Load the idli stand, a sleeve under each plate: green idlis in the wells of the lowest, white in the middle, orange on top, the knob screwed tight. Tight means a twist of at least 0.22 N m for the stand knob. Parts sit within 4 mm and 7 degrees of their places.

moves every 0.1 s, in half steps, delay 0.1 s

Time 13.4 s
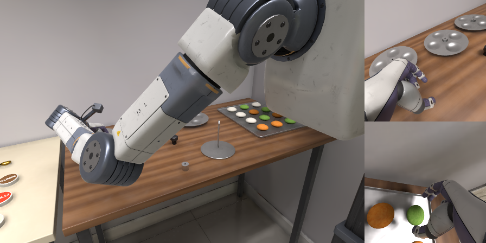C525 R626609499500600500600500491066t515506624i524587625m506588625r490540566l479539560e658521460 L425612429544589508517500401022t515479625i515427625m506456574r490459566l478461560e459567340

L463470467500516500500
L439474448499524499500
L431490439499530499500
L446510444500526500500
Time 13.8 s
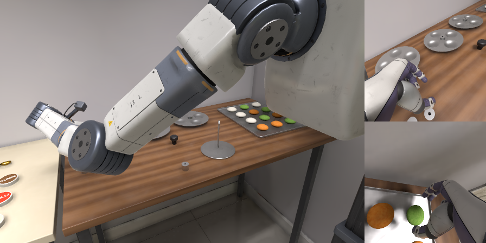C525 R626609499500600500600500491066t515506624i524587625m506588625r490540566l479539560e658521460 L413607419545589500500500400022t515479625i515427625m506456574r490459566l478461560e451558345

L471528458500520500500
R500500500 L491524477500512500500
hold
hold
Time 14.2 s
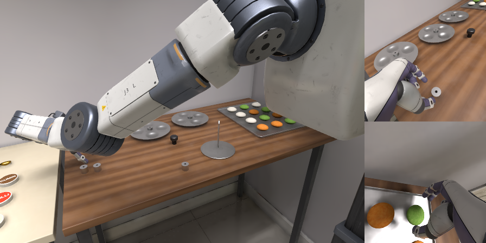C525 R626609499500600500600500491066t515506624i524587625m506588625r490540566l479539560e658521460 L410611413546589496491500400022t515479625i515427625m506456574r490459566l478461560e449554349

hold
L510522501
L520544500
L524548498
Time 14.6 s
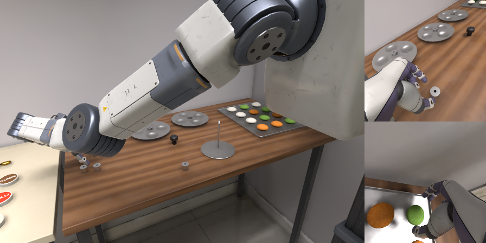C525 R626609499500600500600500491066t515506624i524587625m506588625r490540566l479539560e658521460 L412616413545589496491500400022t515479625i515427625m506456574r490459566l478461560e450556349

L520540500499498501500
L511522500
L503508500500500500500
hold
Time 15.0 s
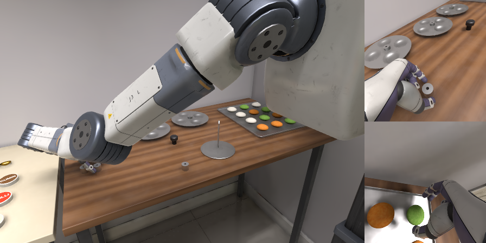C525 R626609499500600500600500491066t515506624i524587625m506588625r490540566l479539560e658521460 L414621413545589496491500400022t515479625i515427625m506456574r490459566l478461560e452559348

L500500500
Lt500492500i499506500
Lt500486500i500512500
Li500512500
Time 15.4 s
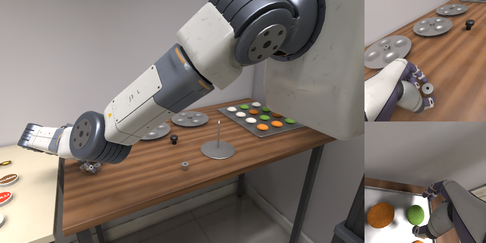C525 R626609499500600500600500491066t515506624i524587625m506588625r490540566l479539560e658521460 L414621413545589496491500400014t515473625i515432626m506457574r490459566l478461560e452559348

Lt501495499i501504499
Lt501489496i502511496m500500498r500500498l501499498
Lt502481493i503519493m500500497r500500497
Lt502477492i503522492l501499497
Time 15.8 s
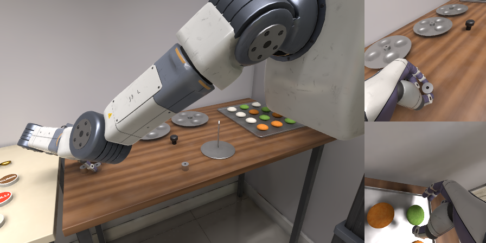C525 R625609499500600500600500491066t515506624i524587625m506588625r490540566l479539560e658521460 L414621413545589496491500400008t515469624i515435625m506456572r490459565l479460558e452559348

Lm500500497r500500497
Lt503478492i504522492m500500497r500500497l500500498
Lm500500497l500500498
Lm500500497r500500497l500500498
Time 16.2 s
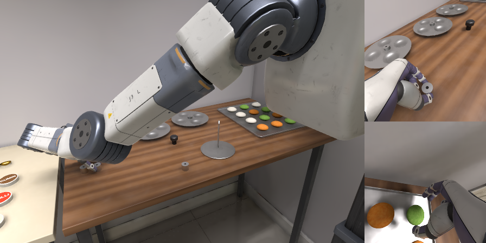C525 R626609499500600500600500491066t515506624i524587625m506588625r490540566l479539560e658521460 L414621413545589496491500400008t515469624i516435625m507456569r490459561l479460556e452559348

L501496501
L511476503m500500497r500499497l500499498
L524456507500498500500
L554450513500496500500m500500497r500499497l500499498
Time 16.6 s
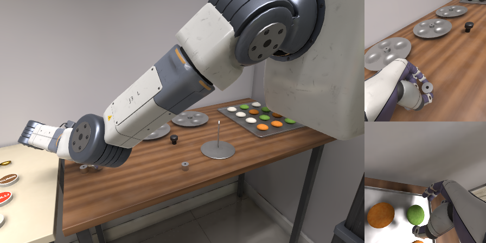C525 R625609499500600500600500491066t515506624i524587625m506588625r490540566l479539560e658521460 L417616414545589496492500400008t515468624i516435625m507456566r490459558l478459553e453561343

L581454520500496500500
L594460524500494500500
R500500500 L595462526501494499500m500499499r499499499l500499499
L599464527500494497500
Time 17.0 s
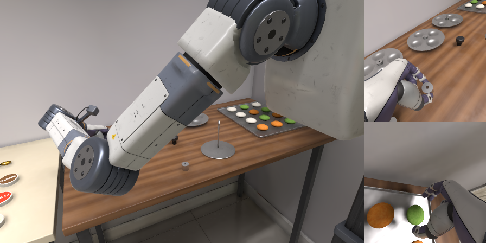C525 R626609499500600500600500491066t515506624i524587625m506588625r490540566l479539560e658521460 L436607418545589498496499400008t515468624i516435625m507456564r490458556l478459552e459567331

L597466527500494497500
L597468527500494500500
L598470528500492500500
L597470527501492499500
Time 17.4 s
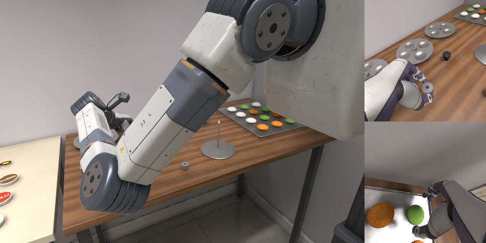C525 R625609499500600500600500491066t515506624i524587625m506588625r490540566l479539560e658521460 L457600424545589500501499400008t515468624i516435625m507455563r490458556l478458551e465572326

L596470524501494499500
L598468526500494500500
L597468527499492499500
L597470527500492497500
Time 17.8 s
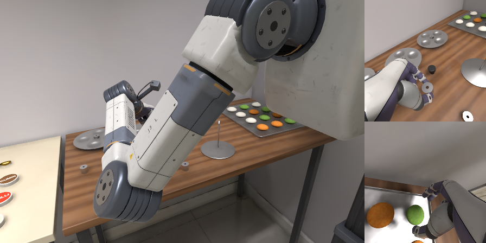C525 R625609499500600500600500491066t515506624i524587625m506588625r490540566l479539560e658521460 L478593429545589502507499400008t515468624i516435625m507455563r490458556l478458551e470576327

L598470526501494499500e529528531
Re501494501 L598470526500494500500t504478492r500499500
L597470527500494500500
L597470527500494500500
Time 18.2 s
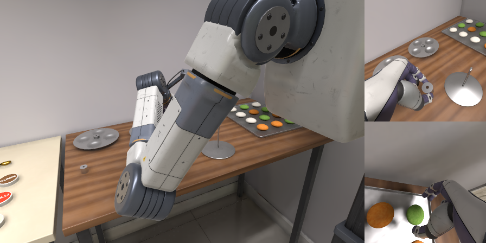C525 R625609499500600500600500491066t515506624i524587625m506588625r490540566l479539560e658520461 L500587435545589505512499401008t515468624i516435625m507455563r490457556l478458551e476582335

L598474526500494500500
L598478526500494500500
L597484527
L575506520500496500500
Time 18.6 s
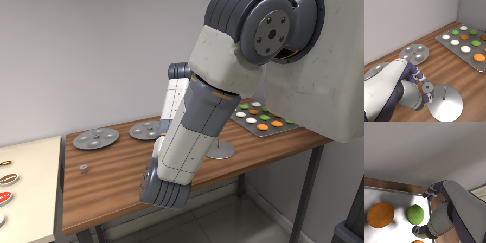C525 R625609499500600500600500491066t515506624i524587625m506588625r490540566l479539560e658520461 L521582440545589506516499401008t515468624i516435625m507455563r490457556l478458551e486586346

L548524514
L521522504
hold
hold
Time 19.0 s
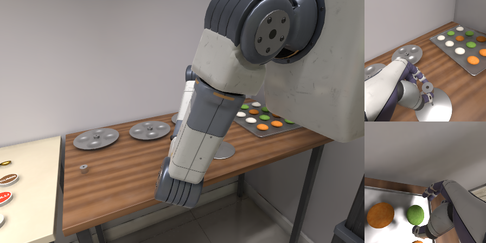C525 R625609499500600500600500491066t515506624i524587625m506588625r490540566l479539560e658520461 L527586442544589507517499401008t515468624i516435625m507455563r490457556l478458551e490587347

L500500500
hold
L500504500
L499510499501500501500
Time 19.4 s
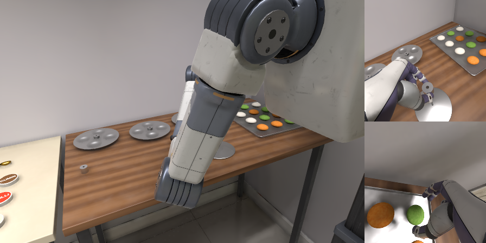C525 R625609499500600500600500491066t515506624i524587625m506588625r490540566l479539560e658520461 L527586442545589507517499401008t515468624i516435625m507455563r490457556l478458551e491587347

L497512497
L499512499
L500512500
L500512500
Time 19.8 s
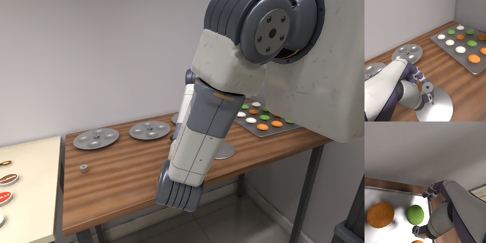C525 R625609499500600500600500491066t515506624i524587625m506588625r490540566l479539560e658520461 L527589442544589508517500401008t515468624i516435625m507455563r490457556l478458551e491588345

hold
L500502500
hold
hold
L500522500
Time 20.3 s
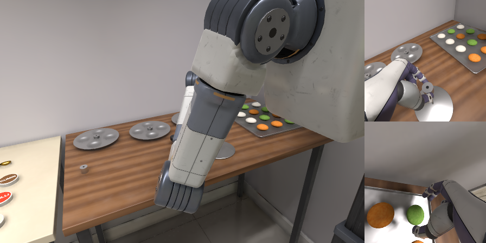C525 R625609499500600500600500491066t515506624i524587625m506588625r490540566l479539560e658520461 L527590441544590507517500401008t516468624i516435625m507455563r490457556l478458551e491588344

L500544500
L500556500
L500560500
L500564500
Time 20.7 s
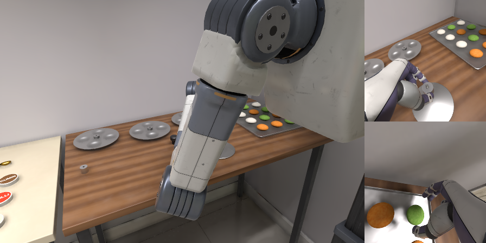C525 R625609499500600500600500491066t515506624i524587625m506588625r490540566l479539560e658520461 L527601441544589507517500401008t516469624i516435625m507455563r490457556l478458551e492588339

L500562500
L499562501
L500558500
L500546500
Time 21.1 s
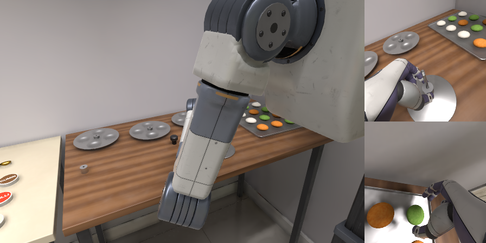C525 R625609499500600500600500491066t515506624i524587625m506588625r490540566l479539560e658520461 L527614441544590507517500401008t516469624i516435625m507455563r490457556l478458551e494589334

L500532500
L500516500
hold
hold
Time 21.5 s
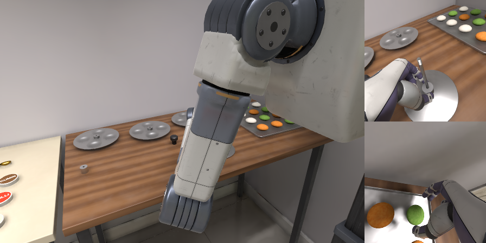C525 R625609499500600500600500491066t515506624i524587625m506588625r490540566l479539560e658520461 L527618441544590508517500401008t516469624i516435625m507455563r490457556l478458551e494589333

L500498500t503484495i502517495
Lt501494499i501506499
L500498500t500501500i500499500
Lt499503500i500497500
Lt500505500i500495500
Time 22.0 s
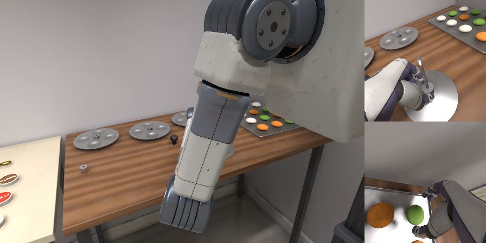C525 R625609499500600500600500491066t515506624i524587625m506588625r490540566l479539560e658520461 L527618441544590508517500401011t516470625i516434626m507455563r490457556l478458551e494589333

Lt500510500i500492500m500501505r500502503l500502503
Lt500508500i500495500m500502507r500501503l500501503
Lm500502508r500502507l500501504
L494488500t499501500i499500500m500500506r500500504
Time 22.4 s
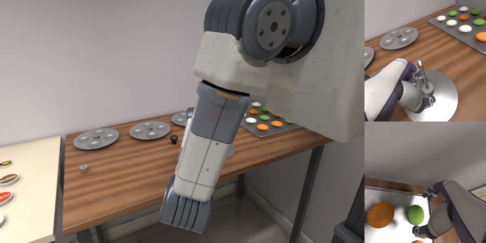C525 R625609499500600500600500491066t515506624i524587625m506588625r490540566l479539560e658520461 L527618441544590508517500401022t516479625i516427626m507457568r490458559l478459554e494589333

L486470500m500499504r500500504l501502504
L475454509499500504500r500500502
L468446519499500507500r500500502l501501503
L468450524500500508500m500500501r500500502
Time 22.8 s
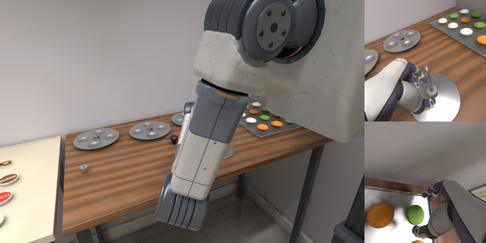C525 R625609499500600500600500491066t515506624i524587625m506588625r490540566l479539560e658520461 L523611443542590507517500401023t515479625i515427626m507456573r490459564l478461558e490588337

L475460523499500507500r500500502
L485476513r500501501
Lr500501501
L500500500
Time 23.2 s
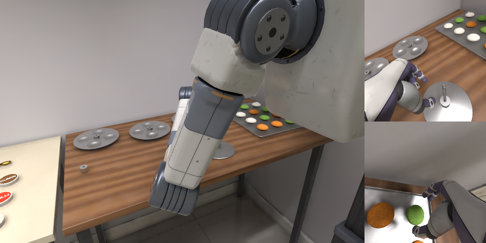C525 R625609499500600500600500491066t515506624i524587625m506588625r490540566l479539560e658520461 L519604447539592507517500401023t515479625i515427626m507457574r490459566l479461559e488587342

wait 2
Lt500502500i501497500m499500502
Lt500511502i502487502m499500516
Lt500523501i505476501m498483539
Lt500528498i505476499m498452547
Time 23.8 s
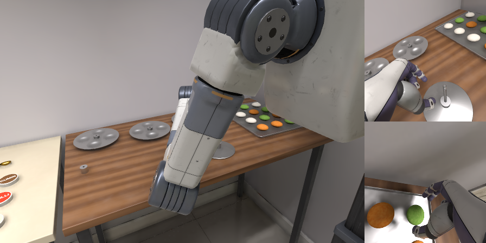C525 R625609499500600500600500491066t515506624i524587625m506588625r490540566l479539560e658520461 L519604447539592507517500401032t515485626i516418627m506458583r490460566l479461559e488587342

Lt500522497i506481497m501439534
Li505490497m502459513
Lm502477501
hold
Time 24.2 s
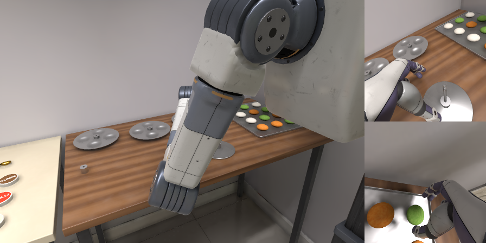C525 R625609499500600500600500491066t515506624i524587625m506588625r490540566l479539560e658520461 L519604447539592507517500401096t515511623i523396625m506401626r490460566l479461559e488587342

Lt500498501i500500501m500499500
L495500517500500503500t500485501i500516501m500511499
L489498545499500507500t500489501i500516501
L484496574499500510500t501488501i500512500m500511500
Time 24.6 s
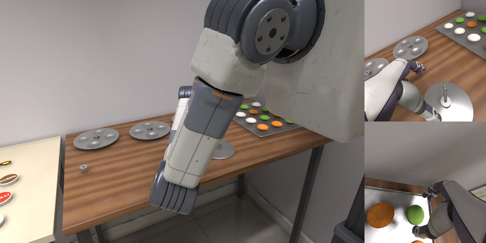C525 R625609499500600500600500491066t515506624i524587625m506588625r490540566l479539560e658520461 L518604449537593507517500401087t514505624i524404626m506402625r490460566l479461559e488586347

L479496594497500514500i500510499m500513500
L476496605497500517500t500496498i500512500m500512500
L479494605497500517500t500493499i500512500m500512500e480454603
L477494604496500518500t500491499i500512500m500512500e464436602
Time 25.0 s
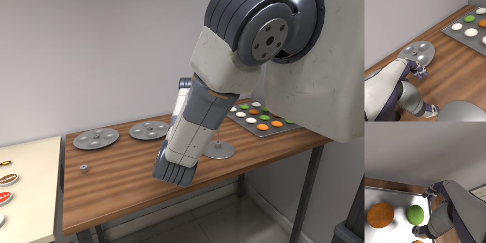C525 R625609499500600500600500491066t515506624i524587625m506588625r490540566l479539560e658520461 L514603470528596505517500401063t515495625i524419625m506417625r490460566l479461559e487580368

L473496605497498520500t500489500i500505500m500510500e483436601
L473500605497498520500t500488500i500505500m500505500
L477500606497500520500t500498500i500501500m501500500
L480502603499500518500t500495499i500505499m500503499r500500499
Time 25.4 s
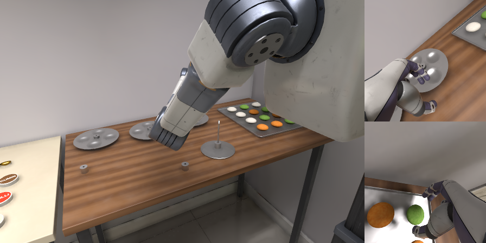C525 R625609499500600500600500491066t515506624i524587625m506588625r490540566l479539560e657520461 L508603492514599502517499401041t515483624i524427625m506427625r490460566l479461559e488566390

L480508601499500516500t500496500i500501500m500502500r501500500
L481516585500500514500r501500500e539422583
L485526567500500511500t500499500i500499500r500500501e536420569
L488526547500498508500t499500500r499500500e540432553
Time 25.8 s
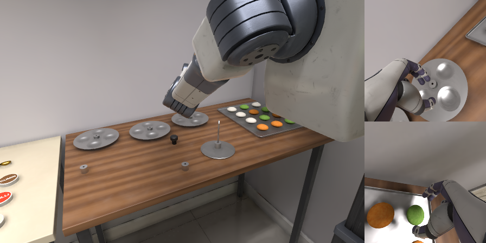C525 R625609499500600500600500491066t515506624i524587625m506588625r490540566l479539560e657520461 L504605512502600500516499401035t515479624i524429625m506429625r491460566l479461559e497549408

L492516523t500495500i500502500m500502500e527462529
Lt501487498i499506499m500506498r500500497l500500498
Lt500499500i500500501m500499500r500500499l501500500
Lr500500501l500500501
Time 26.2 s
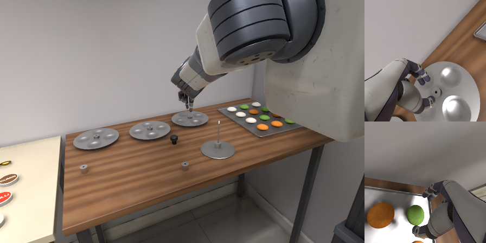C525 R626609499500600500600500491066t515506624i524587625m506588625r490540566l479539560e658520461 L502608517500600500517500401025t516472623i523432625m506432624r490460565l479461558e501544412

hold
L501502501r500500501
L501520501
L501544501500502500500
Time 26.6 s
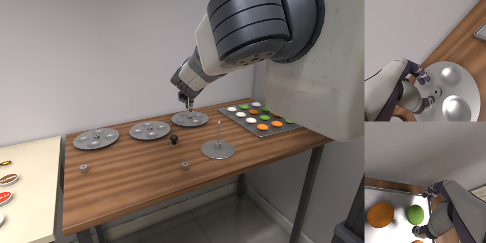C525 R625609499500600500600500491066t515506624i524587625m506588625r490540566l479539560e658520461 L502609517500600500517500402033t515477624i524429626m506428625r490460566l478461560e502544412

L501546501e564456532
L501528499e561452529
Le534472514
hold
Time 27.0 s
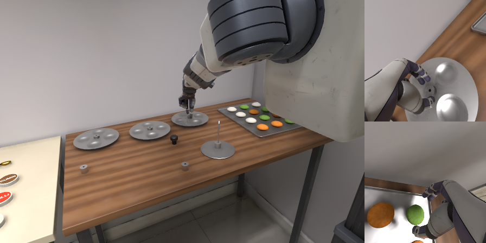C525 R626609499500600500600500491066t515506624i524587625m506588625r490540566l479539560e658520461 L503616517500600500516500401033t515477624i524429626m506428625r490460566l478461560e513537417

hold
hold
hold
hold
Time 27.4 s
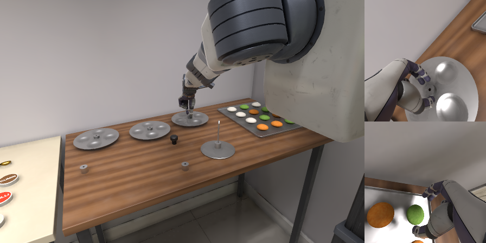C525 R625609499500600500600500491066t515506624i524587625m506588625r490540566l479539560e658520461 L502616516500600500516500401033t515477624i524429626m506428625r490460566l478461560e513536417

Le501500501
L499502501e501502501
Le501502501
hold
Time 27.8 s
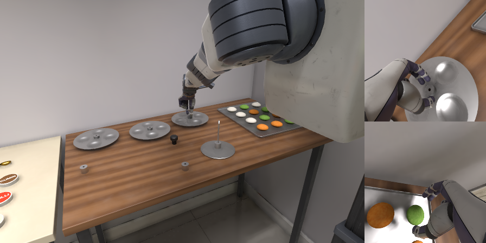C525 R625609499500600500600500491066t515506624i524587625m506588625r490540566l479539560e658521461 L502617517500600500516500401033t515477624i524429626m506428625r490460566l478461560e513537417

L501498501
hold
hold
L499506499
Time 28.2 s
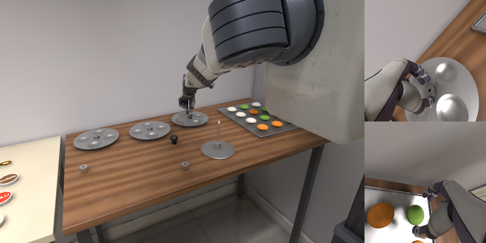C525 R625609499500600500600500491066t515506624i524587625m506588625r490540566l479539560e658521461 L503616517500600500516500401033t515477624i524429626m506428625r490460566l478461560e513537417

L500510497
hold
hold
hold
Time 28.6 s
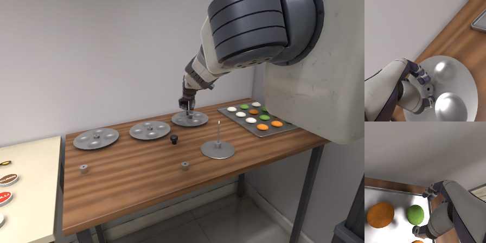C525 R625609499500600500600500491066t515506624i524587625m506588625r490540566l479539560e658521461 L503618516500600500516500401033t515477624i524429626m506428625r490460566l478461560e512539416

L500500500t500489500i500512499m500511500
hold
Lt500489500i500507499m500511500
Lt500497500m500499500
Lt501494498i499503499m500503498r500500499l501500499
